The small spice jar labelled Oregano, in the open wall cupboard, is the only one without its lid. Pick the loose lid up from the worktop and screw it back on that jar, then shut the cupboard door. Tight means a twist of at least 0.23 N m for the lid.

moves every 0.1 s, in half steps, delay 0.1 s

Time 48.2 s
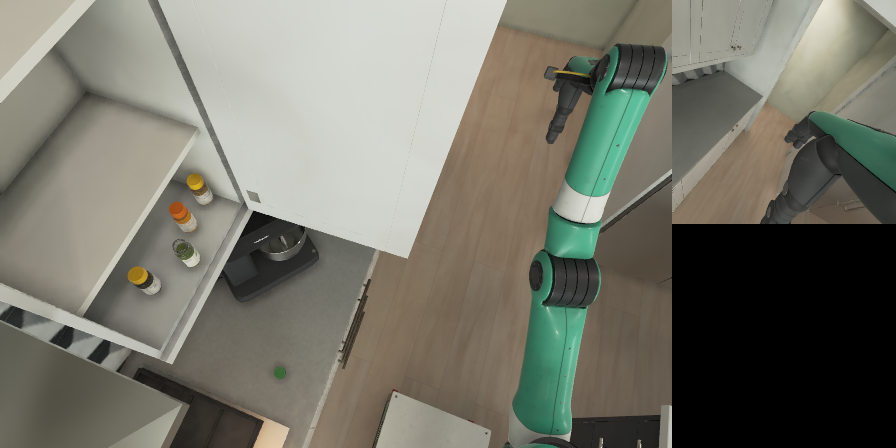C564 R611679405500600500536500593119t521486652i530630654m506630655

hold
Ri499500500m500498500
Ri497500500m500476498
Ri494500500m501446482
Ri493500499m502433454
Rm502451448
Rm502478462
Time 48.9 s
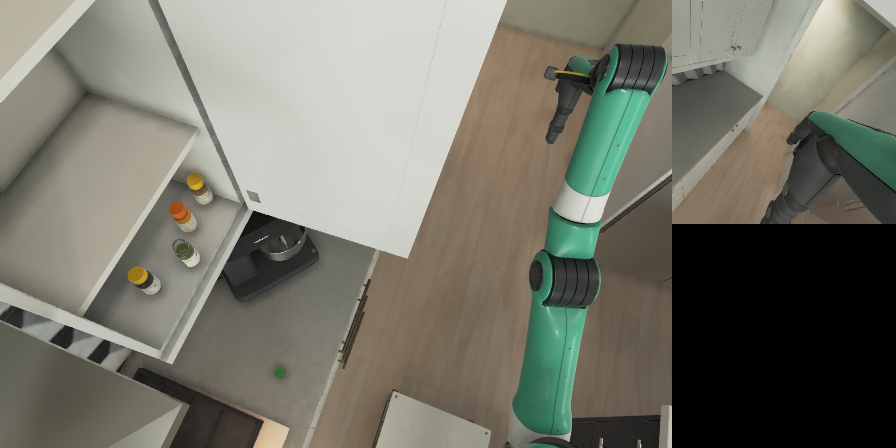C564 R611679405500600500536500593086t521486652i523626654m507560613

hold
Rm501498492
Ri499499500m500500495
R498510506t500506501i499494500
R497524516502498501500t500511501i500489500
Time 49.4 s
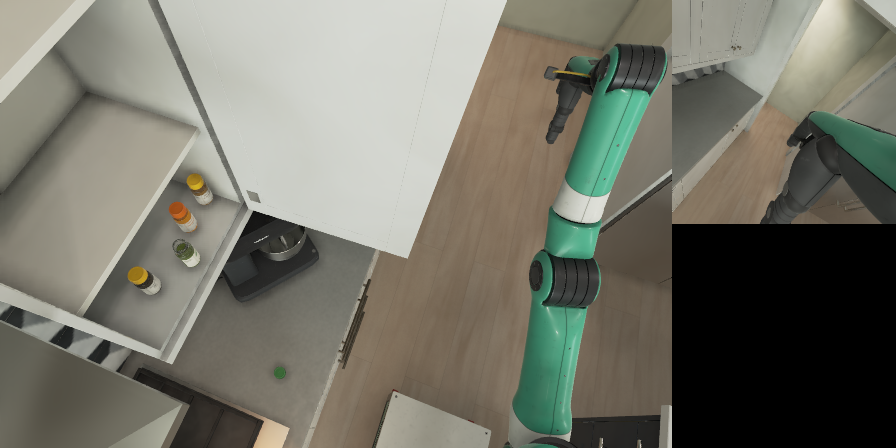C564 R611679405500600500536500593081t521486652i522623655m509554594

R495550533503498503500t500513501i500492499m500500499
R493576547505498504500t500513500i500495498
R488594559506496505500t500512500i500494499
R486604565509494505500t500513500i500489500
R486610562509496505500t500513500i500487500
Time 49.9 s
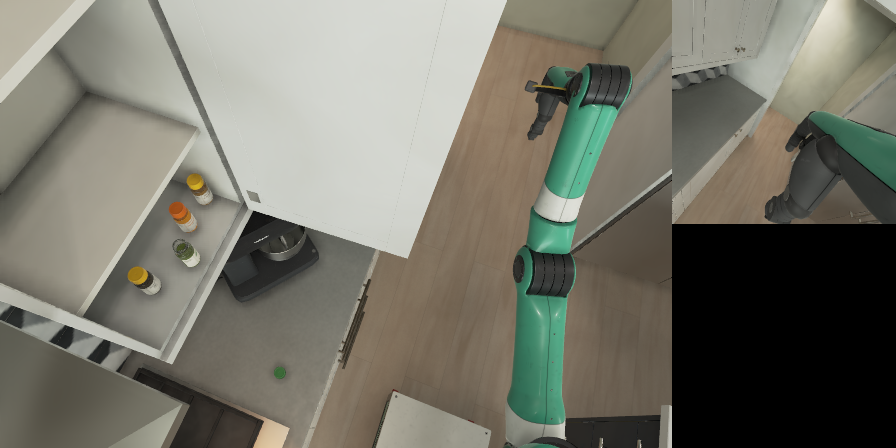C564 R608698417497600505533497594055t522506653i522609655m508554593

R481616558508496507500t500511500i500488500
R476618545506494508500t500509500i500495500
R472620534506494508500t500502500i500496500
R469620529509494508500t500502500
R466622523509492508500i500496500
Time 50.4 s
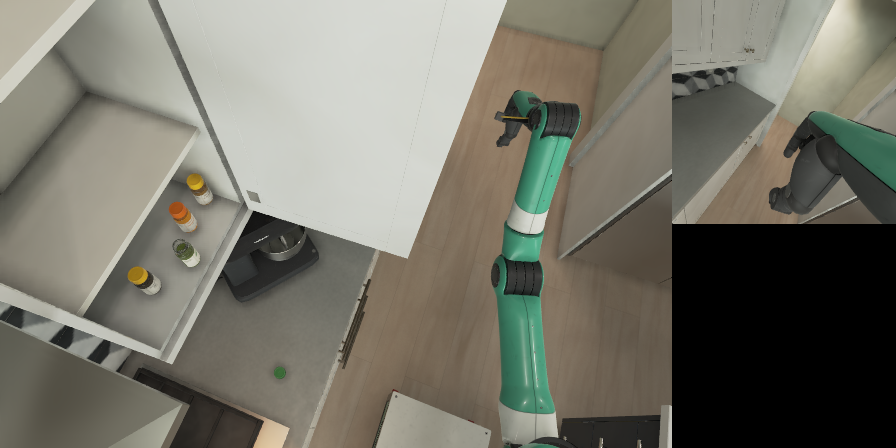C564 R601733431489599513529490595035t522519653i522596655m508554593

R464622516508492509500t500509499i501489499m500500497
R459620507506492511500t500501500i500498500m500501500
R451618495506492511500i500503500m500500501
R447616485506492511500
R445614478506490511500
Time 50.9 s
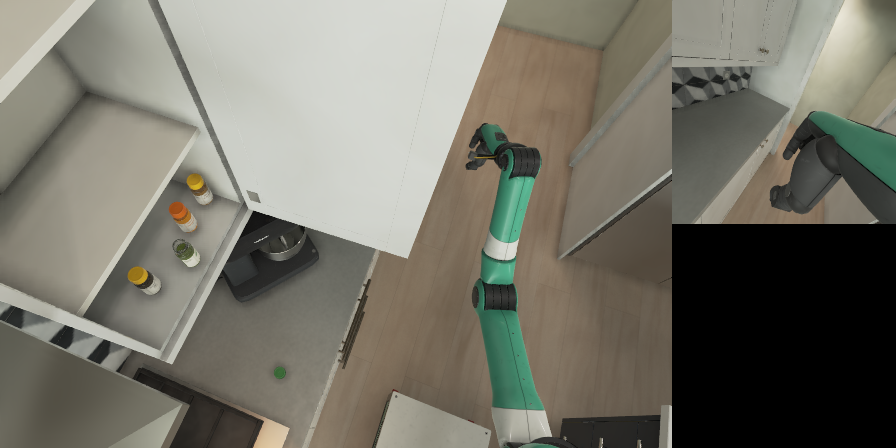C564 R588766432479596519522485596032t521521653i522594654m509554593

R443612474505490510500
R437608469504490511500
R434602460504490514500
R433594452504488514500
R427586444504488514500
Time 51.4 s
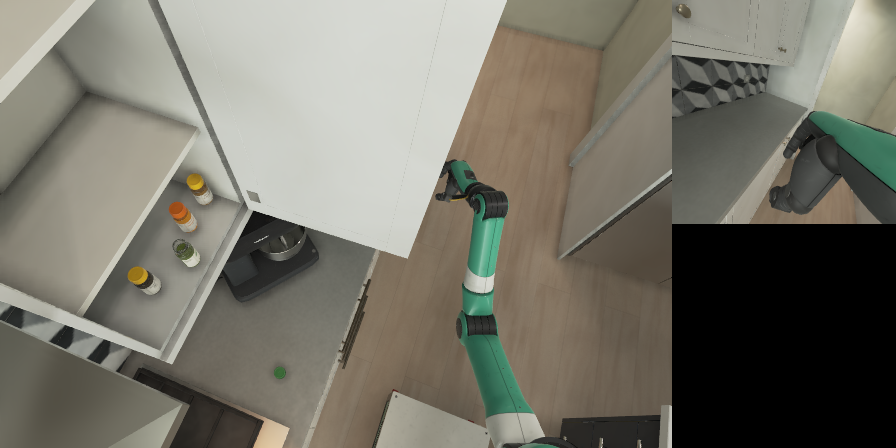C564 R570795422467592522515482597033t521521653i522595654m509554593

R422582440502488515500
R422580437502488515500
R422574434502486515500
R419568429500486516500
R419560423498486517500
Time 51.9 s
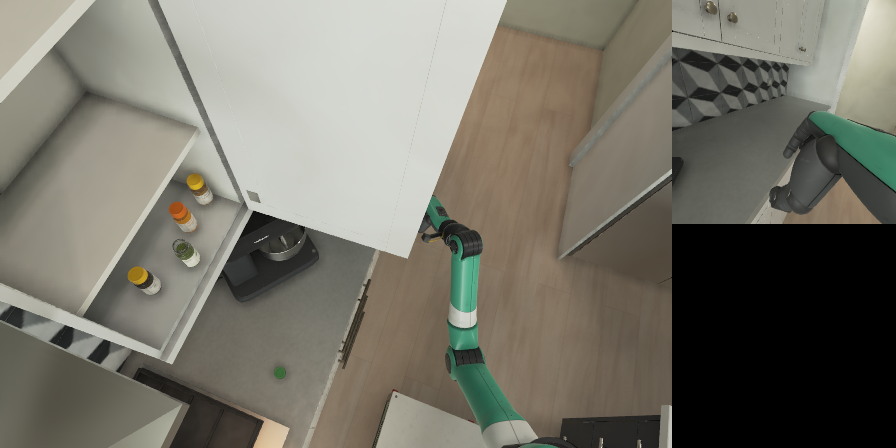C564 R547816404452586520506481598033t521521653i522595654m509554593

R417552422498484517500
R417548419498484517500
R417546419497484516500
R417542416497484516500
R417538413495484517500
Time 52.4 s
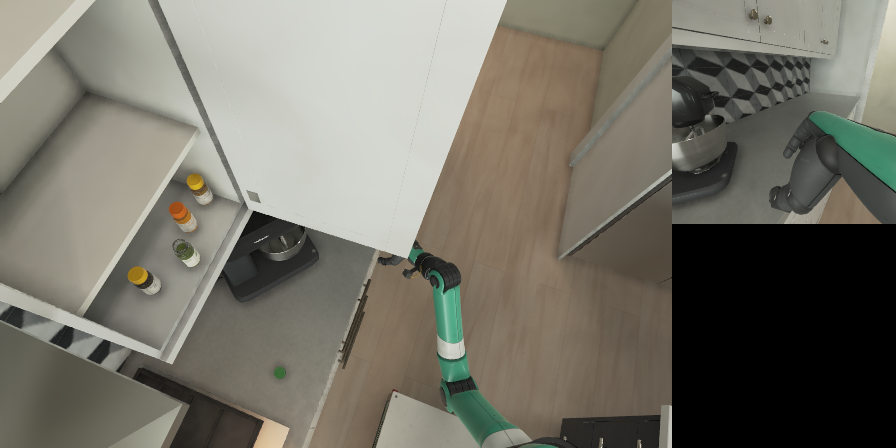C564 R524829382438578511495482598033t521521653i522595654m509554593

R418534412494484519500
R418532412493482517500
R418530409492482515500
R418526409491482516500
R420526409491482516500
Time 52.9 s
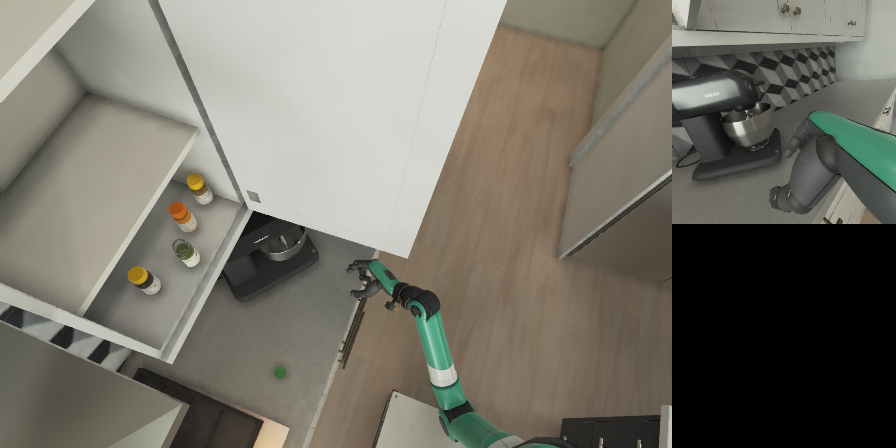C564 R500837356426567496482486597033t521521653i522595654m509554593

R422526407491482516500
R422522404488482516500
R423522406487480515500
R424524404487480512500
R426522403487482512500
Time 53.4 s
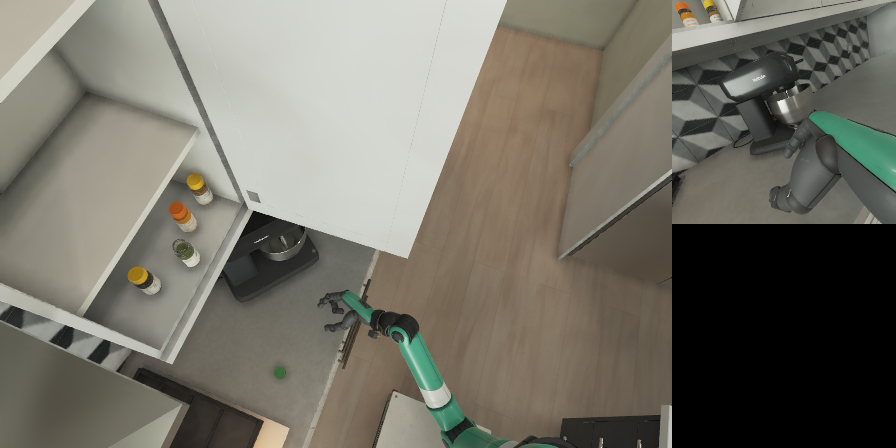C564 R478843329420556476467493594033t521521653i522595654m509554593

R428526400485482514500
R430534401485480511500
R441552419488484508500
R457576446492490506500
R474580469495494503500
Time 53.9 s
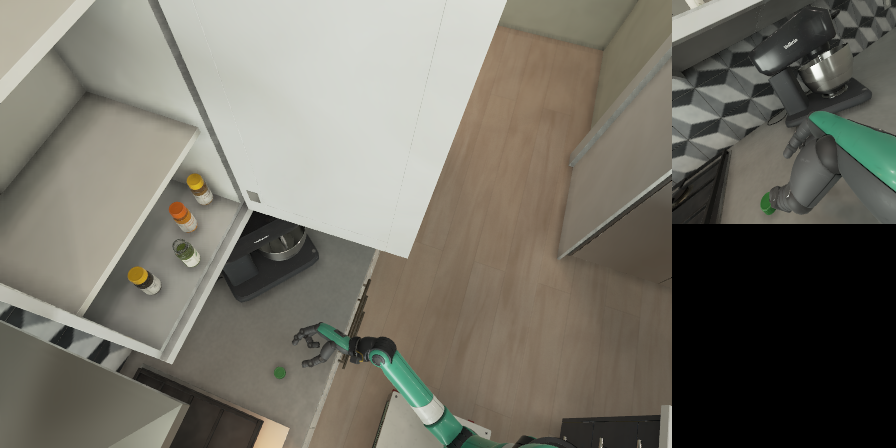C564 R461855305421545459454499589033t522521653i522595654m509554593

R486562488
R496536499
hold
hold
hold
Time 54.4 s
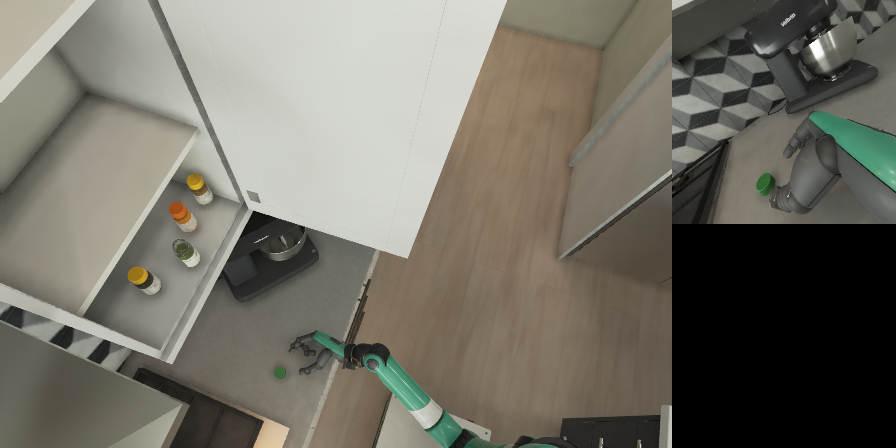C564 R459864303421544458453500588033t522521653i522595654m509554593

hold
R491504495
R480508490
R466514481
R457518476
R454520473
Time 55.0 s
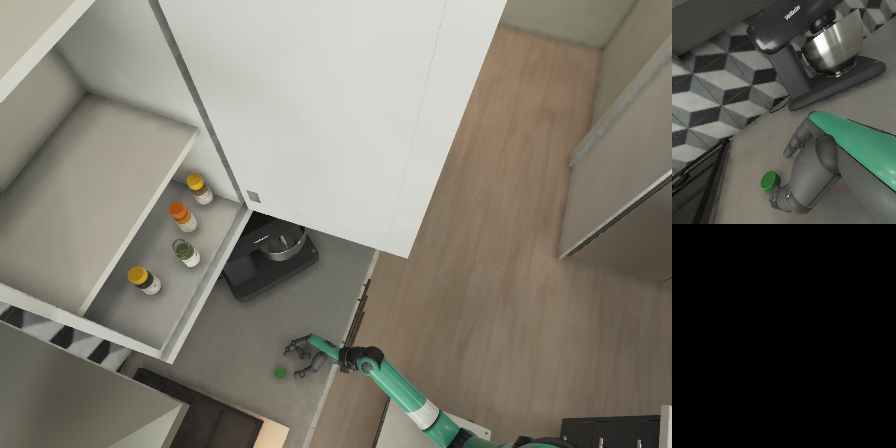C564 R453867300421544458453500588033t522521653i522595654m509554593

R457522476
R468520482
R480516490
R491510495
hold
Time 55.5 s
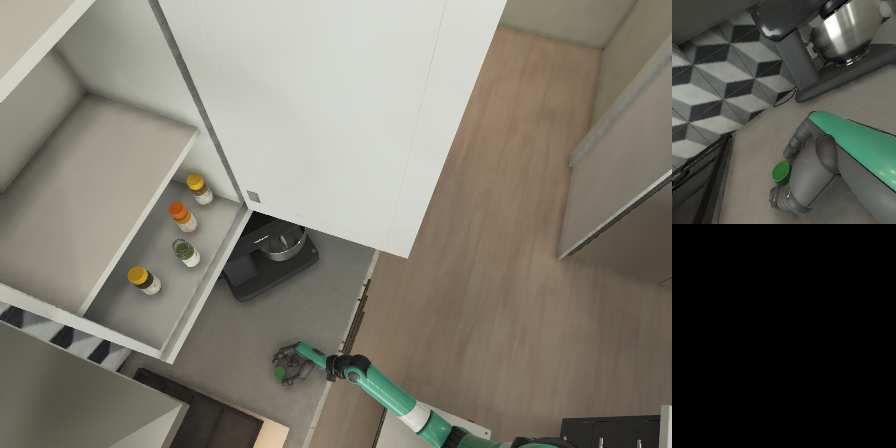C564 R444872295421544458453500588033t522521653i522595654m509554593

hold
R500500500t500503500i500498500
Rt499505500i500496500
Rt499505500i500496500
Rt499505500i500496500
Rt499504500i500496500
Rt499504500i500496500
Rt499504500i500496500
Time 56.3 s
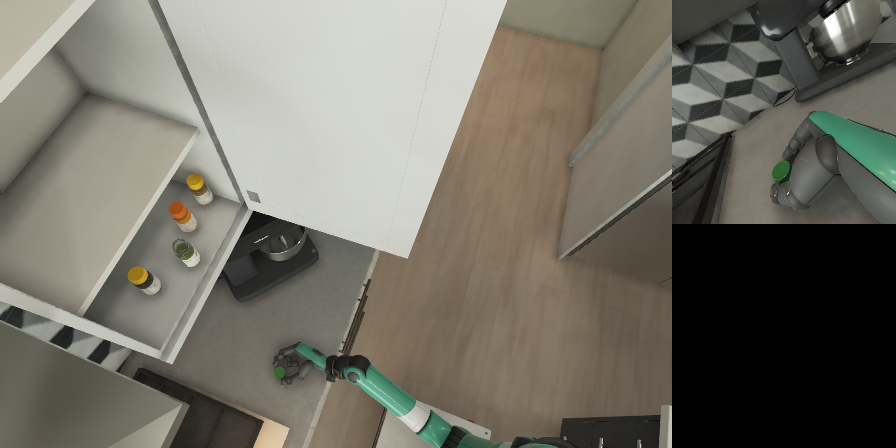C564 R444872295421544458453500588023t522528653i522588655m509554593

Rt499504500i500496500
Rt499505500i500496500
Rt499501500i500499500
Rt500509498i501492498m500500498
Rt501517496i503484496m500499496
Rt500514497i502487497
Rt500509498i501491498m500500496
